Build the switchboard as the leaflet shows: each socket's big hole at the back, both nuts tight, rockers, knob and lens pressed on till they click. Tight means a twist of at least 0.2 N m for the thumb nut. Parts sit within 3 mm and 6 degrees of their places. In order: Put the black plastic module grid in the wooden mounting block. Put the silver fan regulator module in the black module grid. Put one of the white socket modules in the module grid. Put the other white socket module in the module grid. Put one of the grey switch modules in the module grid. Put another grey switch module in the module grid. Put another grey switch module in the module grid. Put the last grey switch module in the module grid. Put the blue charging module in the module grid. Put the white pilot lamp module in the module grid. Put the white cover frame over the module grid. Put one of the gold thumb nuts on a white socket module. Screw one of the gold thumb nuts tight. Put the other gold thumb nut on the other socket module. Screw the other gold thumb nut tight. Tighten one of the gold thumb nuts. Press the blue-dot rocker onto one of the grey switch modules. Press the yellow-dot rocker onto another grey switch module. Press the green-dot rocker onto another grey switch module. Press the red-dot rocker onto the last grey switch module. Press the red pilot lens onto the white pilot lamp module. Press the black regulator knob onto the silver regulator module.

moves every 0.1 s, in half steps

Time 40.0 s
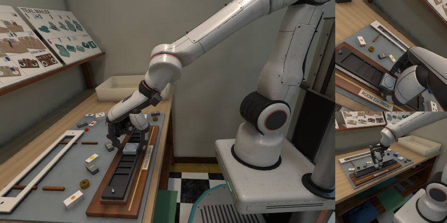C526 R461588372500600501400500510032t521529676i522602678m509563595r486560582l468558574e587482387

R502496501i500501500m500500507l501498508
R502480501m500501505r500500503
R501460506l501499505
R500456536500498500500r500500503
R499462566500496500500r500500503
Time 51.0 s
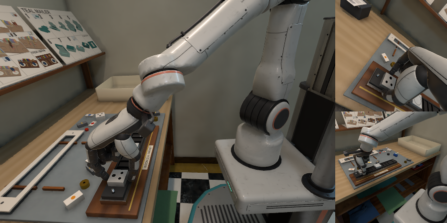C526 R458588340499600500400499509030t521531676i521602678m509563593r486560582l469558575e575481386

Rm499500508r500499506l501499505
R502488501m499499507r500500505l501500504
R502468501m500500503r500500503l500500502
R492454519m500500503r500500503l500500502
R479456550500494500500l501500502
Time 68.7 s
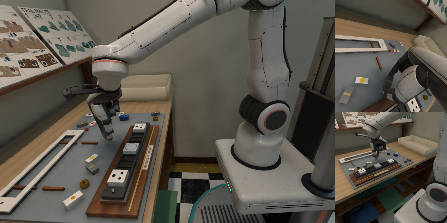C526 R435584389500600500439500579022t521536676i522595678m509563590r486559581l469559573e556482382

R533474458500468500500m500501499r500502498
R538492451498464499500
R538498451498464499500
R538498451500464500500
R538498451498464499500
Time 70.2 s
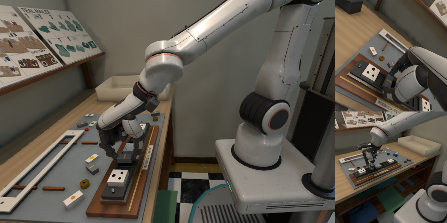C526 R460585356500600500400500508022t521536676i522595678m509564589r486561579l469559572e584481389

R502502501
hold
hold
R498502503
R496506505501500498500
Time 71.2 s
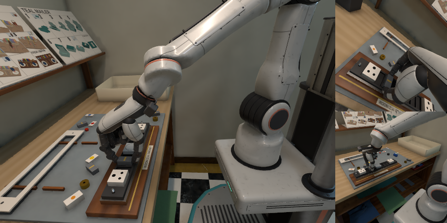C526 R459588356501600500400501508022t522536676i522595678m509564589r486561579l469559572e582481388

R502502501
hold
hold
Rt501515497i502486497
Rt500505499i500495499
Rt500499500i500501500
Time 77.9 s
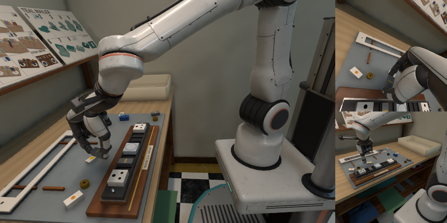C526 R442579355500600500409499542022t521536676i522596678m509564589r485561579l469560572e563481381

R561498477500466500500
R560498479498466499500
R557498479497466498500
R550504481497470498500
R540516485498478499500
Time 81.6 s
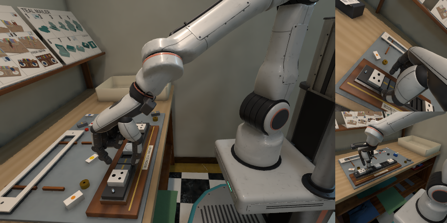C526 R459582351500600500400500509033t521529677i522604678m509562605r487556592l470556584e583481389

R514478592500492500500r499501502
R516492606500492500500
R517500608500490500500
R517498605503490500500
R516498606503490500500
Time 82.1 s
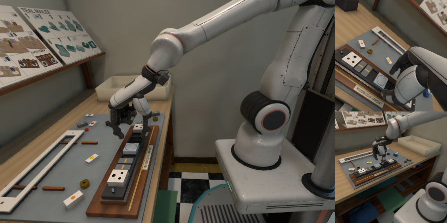C526 R463579378500600499400500500033t521529677i522604678m509562605r486557593l470556584e595484385

R515500604503490500500
R516500606503490500500
R519500609503490500500
R516500609501490498500
R518502610502490497500
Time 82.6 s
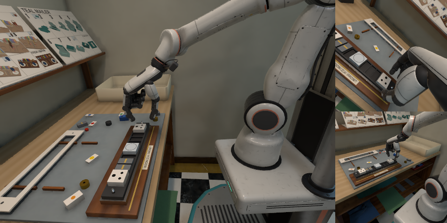C526 R468578407499600499401499490033t521529677i522604678m509562605r486557593l470556584e590483377

R517502608504490498500
R516502609504490498500
R516502609502490497500
R517502608501490498500
R518504606501490498500
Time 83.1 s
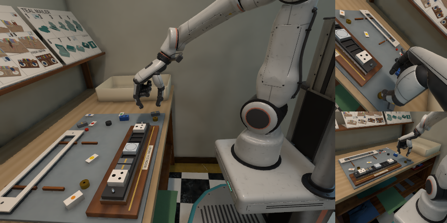C526 R472578437499600499402499481033t521529677i522604678m509562605r486557593l470556584e575481382

R516510599502492497500
R512530575502494497500
R507550546502496497500
R504556521
R502548504
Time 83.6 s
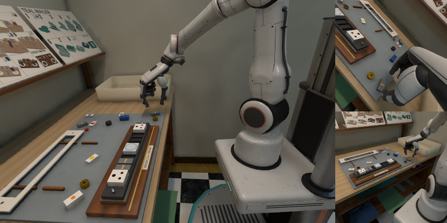C526 R475588455500600499403500475033t521529677i522604678m509562605r486557593l470556584e564481395

R501528498
hold
hold
hold
hold
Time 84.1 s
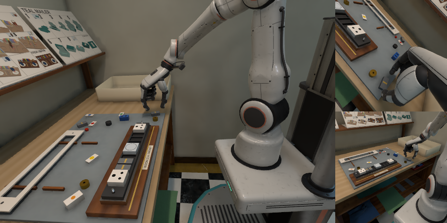C526 R475591455500600500403500476033t521529677i522604678m509562605r486557593l470556584e563482396

R500500497
R498500496
hold
hold
hold
R503512500499498502500
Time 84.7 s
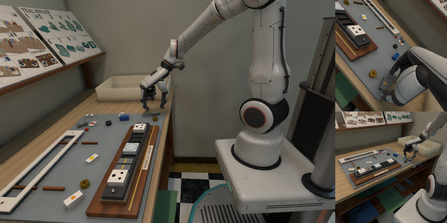C526 R474592454500600500403500475033t521529677i522604678m509562605r486557593l470556584e563482396

R503526500
R503530500
R500526500
R500520500
R501512498
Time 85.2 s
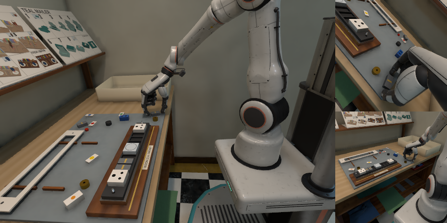C526 R475599454500600499403500475033t521529677i522604678m509562605r486557593l470556584e561482399

R501504498
Rt500501500i499499500
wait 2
Rt500505500i500495500
hold
R500500500i500494500
R500496500t500505500i500494500
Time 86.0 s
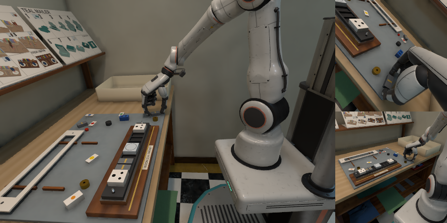C526 R474599454500600500403500475028t521532677i521601678m509562605r486557593l470556584e561482399

R500490500i500494500
R501484498t500504500i500494500
R501480498i500495499
R500476500t501510498i501489497m500500496r500501497l501500497
R500468500t502518495i503483495m500499495r500500496
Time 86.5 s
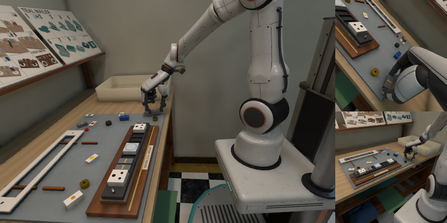C526 R474595454500600500403500475023t521535677i521596678m509562604r486557592l470556584e562482397

R500460500t502519495i503483495m500500495r500500496l501501496
R501450496t501520495i502481495m500500495r500500496l501501496
R500440490498502499500m500500496r500501496
R493442467498506499500m500500496r500501496l500501497
R486460433500510500500m500500496r500501496l500501497
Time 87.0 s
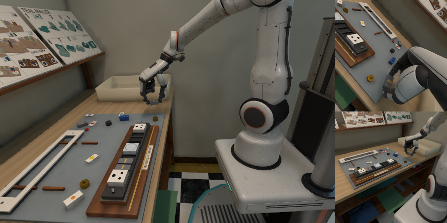C526 R474581451500600499403500477021t521536676i521595678m509562596r486557586l470557578e567481391

R482482410500514500500m500500496r500501496l500501497
R481492401500516500500m500500496r500501496l500501497
R481498398500516500500
R481498398500514500500m500502498r499502498l500501498
R479498397499514502500
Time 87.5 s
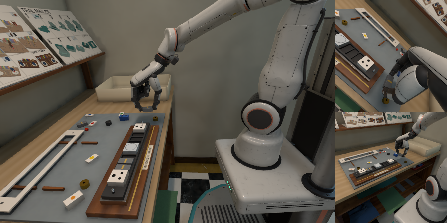C526 R469579425501600500400501491022t521536676i521595678m509562590r486559580l469559573e582481378

R481498398499516502500
R482500400499516502500m500501499r500502499
R482498407499514502500
R483502418499512502500
R487514436499510502500
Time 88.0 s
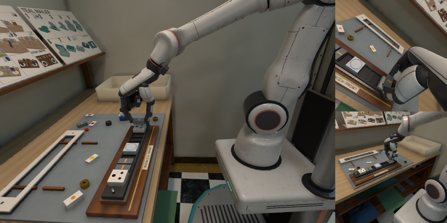C526 R464579399501600501400501505022t521536676i521595678m509564589r486561579l469560572e592483380

R492526458497506500500
R496532482497504500500
R500526497
R502514501
hold
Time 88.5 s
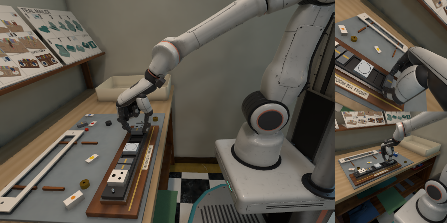C526 R463585394501600501400501509022t521536676i521595678m509564589r486561579l469560572e590482382

R502498501499500502500
R502498501
hold
hold
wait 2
R500500503
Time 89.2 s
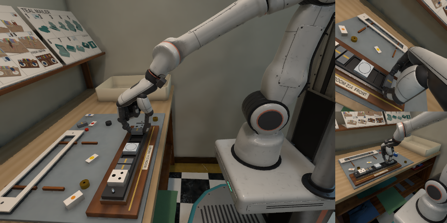C526 R463586394500600500400500509022t521536676i521595678m509564589r486561579l469560572e591483382

hold
hold
R500500500500498500500
R498504499
R499506502
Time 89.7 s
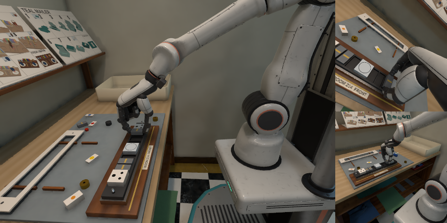C526 R463586394500600500400500508022t521536676i521595678m509564589r486561579l469560572e590482382

R500506500
R500504500
R502506501
R502506501
R500504500
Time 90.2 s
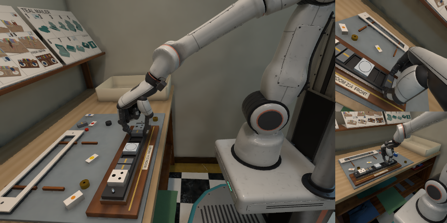C526 R462588394500600500400500508022t521536676i521595678m509564589r486561579l469560572e589482382

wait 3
R502500501t501510498i502490498
Rt500499500i500499500
Ri500501500
Rt500499500i500502500
Rt500499500i500502500
Rt500498500i500502500
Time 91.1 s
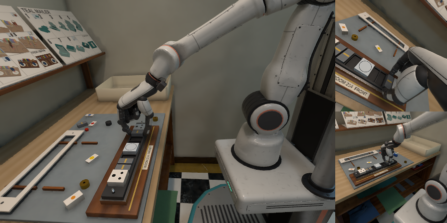C526 R463588394500600500400500508026t521534677i521598678m509564589r486561579l469560572e589482382

Rt500495500i500506500m500498506r500497504l501497503
Rm500497510r500496505l500498504
Ri500503500m500498511r500498508l501498508
Rm499500508r500499506l501499505
R500488500m499501506
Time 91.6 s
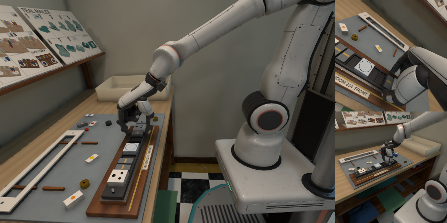C526 R463588394500600500400500508032t521529677i521604678m509561601r486558588l469556580e589482382

R500468500t501500500m500500503r500500503l500500502
R484456510500494500500m500500502r500500503l500500502
R453458527500486500500r500500503l500500502
R427472542500478497500r500500503l501500502
R411488552498474499500
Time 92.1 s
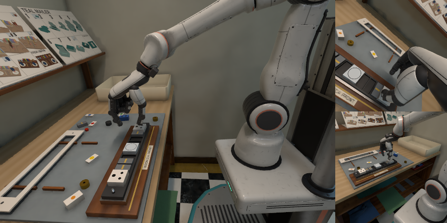C526 R456580398500600500400500501033t521529677i521604678m509561605r486557592l469556583e581481383

R406498556499472502500l501499502
R406500556500472503500
R403500556500472503500
R403500556500472503500
R406500556500472503500
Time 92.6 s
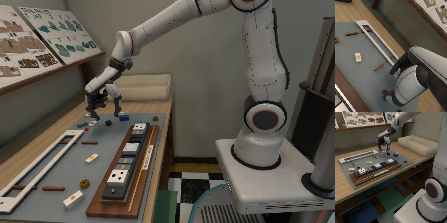C526 R427579414502600500404502471033t521529677i521604678m509561605r486557594l470555585e549484394

R406500556499472504500
R407500554499474504500
R412498550500476503500
R421500545500478503500
R431502540500480503500
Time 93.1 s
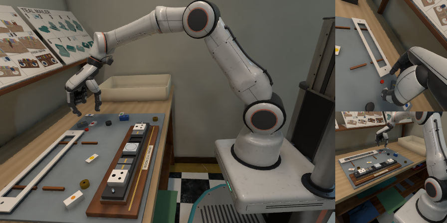C526 R404579426501600500414501450033t521529677i521604678m509561605r486557594l470555585e521500408

R440504534500482503500
R445506531499484502500
R456528527499488502500
R470548519500490503500
R485552509
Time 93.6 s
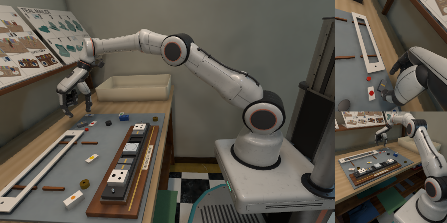C526 R389585435501600500423501436033t521529677i521604678m509561605r486557594l470555585e504522417

R495542503
R500522500
hold
hold
hold
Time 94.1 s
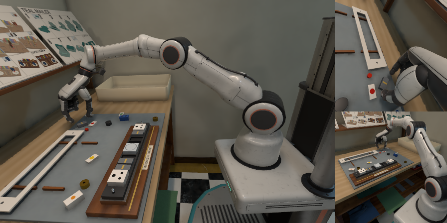C526 R388591436500600500423500436033t521529677i521604678m509561605r486557594l470555585e504523418

hold
R502498497
R504498495
hold
hold
hold
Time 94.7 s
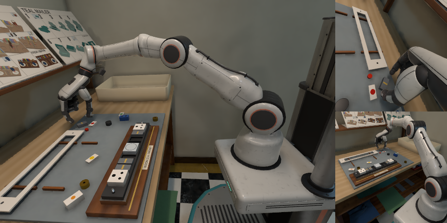C526 R388591435500600500423500436033t521529677i521604678m509561605r486557594l470555585e504522418

R503510500
R503522500
R503528500500498500500
R503526500
R503518500500500500500
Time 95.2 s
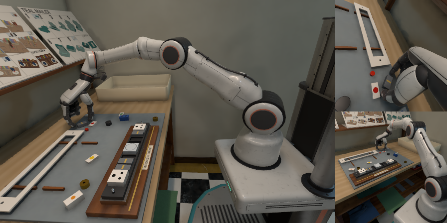C526 R388598435500600500424500435033t521529677i521604678m509561605r486557594l470555585e504523418

R503508500
R501502498
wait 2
R503498500
Rt500503500i500497500
Rt500505500i500495500
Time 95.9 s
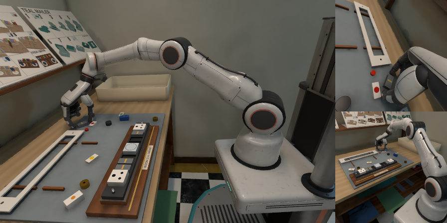C526 R388598435500600500424500435032t521530677i521604678m509561605r486557594l470555585e503523418

Ri500495500
Rt500504500i500494500
Rt500504500i500494500
Ri500494500
Ri500496499
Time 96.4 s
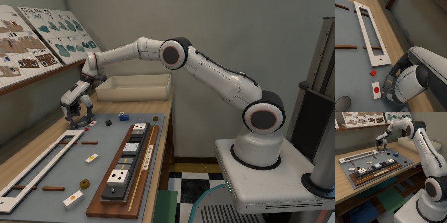C526 R388598435500600500424500435023t522535677i521597679m509561605r486557594l470555585e504523418

R501494498t500509498i501489497m500500497r500500497l500501497
R501490498t501516496i502483495m500500495r500500496l501500496
R503486500t501519495i502482495r500500496l501501496
R503482500t501519495i502482495m500500495r500500496l501501496
R501474498m500500496r500500496l501501496
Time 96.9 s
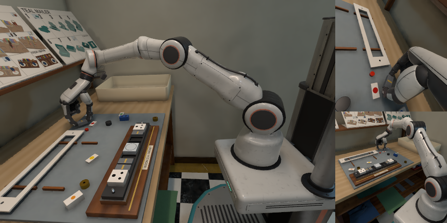C526 R388595435500600500424500435021t521536676i521595678m509562598r486557588l470557579e504523418

R501468498m500500496r500501496l500501497
R503460500m500500496r500501496l500501497
R504454498m500500496r499501496l500501497
R511442493500502500500m500500496r499501496l500501497
R521440486501506498500
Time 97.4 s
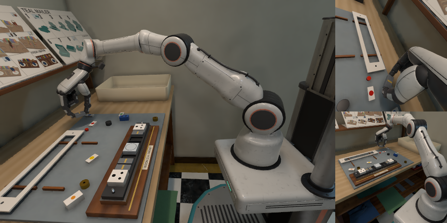C526 R389583434500600500423500436021t521536676i521595678m509562591r486558581l470558574e505520417

R537456476500512500500m500502498r500502498l500501498
R549480467500514500500
R554492466500516500500
R561494461500518500500m500501499r499502499
R570496453501520498500
